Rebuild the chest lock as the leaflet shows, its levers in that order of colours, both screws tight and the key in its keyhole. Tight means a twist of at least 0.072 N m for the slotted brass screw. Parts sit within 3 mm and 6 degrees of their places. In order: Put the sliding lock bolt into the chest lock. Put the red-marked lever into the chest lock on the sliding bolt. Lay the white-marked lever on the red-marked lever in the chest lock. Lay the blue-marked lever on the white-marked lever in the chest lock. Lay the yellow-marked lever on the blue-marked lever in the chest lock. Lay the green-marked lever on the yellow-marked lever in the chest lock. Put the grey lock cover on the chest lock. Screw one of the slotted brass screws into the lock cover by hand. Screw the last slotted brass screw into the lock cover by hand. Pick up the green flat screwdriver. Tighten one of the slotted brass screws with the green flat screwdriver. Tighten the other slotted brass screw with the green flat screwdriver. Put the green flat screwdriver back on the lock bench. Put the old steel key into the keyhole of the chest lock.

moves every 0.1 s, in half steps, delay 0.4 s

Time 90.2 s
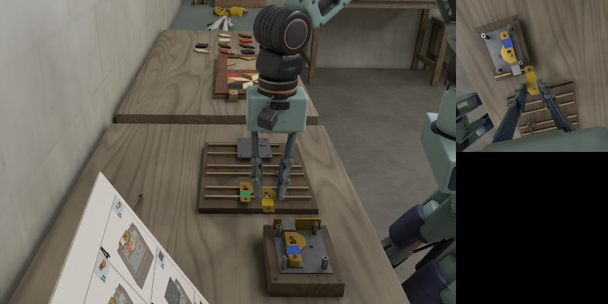C526 R523603422500600500400500500028e589495466

R509520479
R504506494
hold
hold
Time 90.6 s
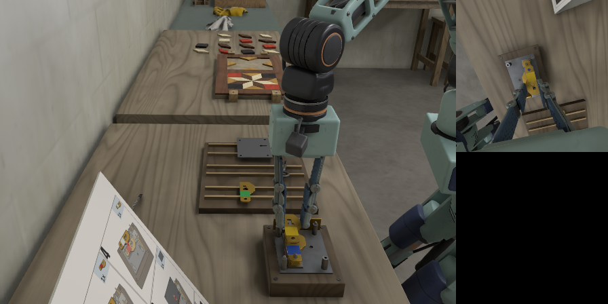C526 R530605404500600501400500500028e590498458

R498506500
R498510500500498500500
R498514500
R500514500
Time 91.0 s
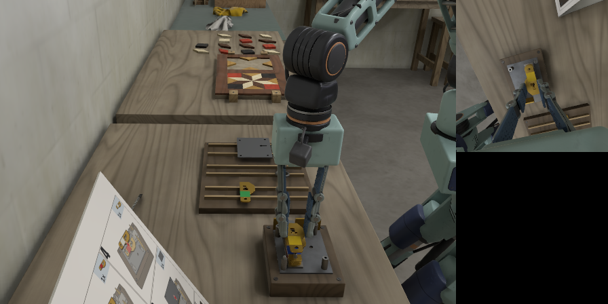C526 R531606402500600500400500500028e590499456

R500510500
hold
hold
hold
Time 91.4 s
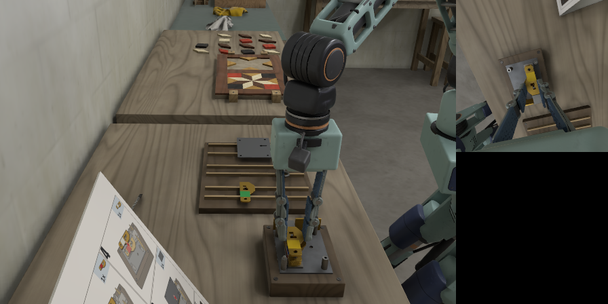C526 R531609402500600500400500499028e589499456

R500502500
R500504500
R500504500
R500502500500500500512
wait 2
